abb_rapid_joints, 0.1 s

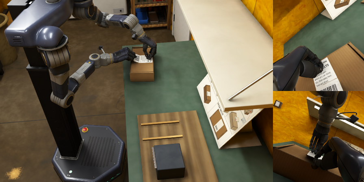R joints 52 -15 -122 83 -101 -49 101, 342 217 922, 69 40 -60, 64 5 77, 0, tips 16 36 125, 17 49 125, 6 45 65, -10 42 58, -22 41 52. L joints 76 51 -93 120 35 -79 46, 427 222 920, -7 -9 -99, -99 -8 8, 0, tips 15 -40 124, 21 -50 125, 4 -49 124, -12 -51 122, -28 -53 109. Torso joints 606. Base. Camera 574 -1123 1870, -13 73 -67, 99 13 -5
T_ROB_R: MoveAbsJ [52.4,-14.9,-121.8,82.7,-100.5,-49.5,100.8], vmax, fine, tool0;
T_ROB_R: g_MoveTo 0.0;
T_ROB_R: Set_thumb [15.8,36.3,124.8];
T_ROB_R: Set_index [17.0,48.8,124.8];
T_ROB_R: Set_middle [6.4,44.7,64.6];
T_ROB_R: Set_ring [-9.9,42.1,57.7];
T_ROB_R: Set_little [-21.9,41.3,52.4];
T_ROB_L: MoveAbsJ [75.8,51.4,-93.2,119.8,34.6,-79.0,45.5], vmax, fine, tool0;
T_ROB_L: g_MoveTo 0.0;
T_ROB_L: Set_thumb [14.6,-40.3,124.1];
T_ROB_L: Set_index [21.3,-49.8,125.1];
T_ROB_L: Set_middle [4.0,-48.9,124.2];
T_ROB_L: Set_ring [-12.4,-51.0,121.6];
T_ROB_L: Set_little [-27.6,-52.6,109.4];
Set_torso [606.0];
Set_base [0.0,0.0,0.0];

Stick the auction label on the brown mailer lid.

T_ROB_R: MoveAbsJ [52.4,-15.0,-121.8,82.9,-100.4,-49.4,100.5], vmax, fine, tool0;
T_ROB_R: Set_thumb [15.8,32.7,124.3];
T_ROB_R: Set_index [16.0,53.4,126.3];
T_ROB_R: Set_middle [6.5,44.8,64.2];
T_ROB_R: Set_ring [-10.0,42.1,57.3];
T_ROB_R: Set_little [-21.1,41.1,51.8];
T_ROB_L: MoveAbsJ [75.9,51.2,-93.9,119.4,34.6,-78.9,45.3], vmax, fine, tool0;
T_ROB_L: Set_thumb [15.6,-43.9,123.1];
T_ROB_L: Set_index [21.2,-48.6,124.7];
T_ROB_L: Set_middle [4.0,-49.1,124.3];
T_ROB_L: Set_ring [-12.4,-51.3,121.6];
T_ROB_L: Set_little [-27.7,-53.2,109.4];
Set_base [-0.1,0.0,0.0];
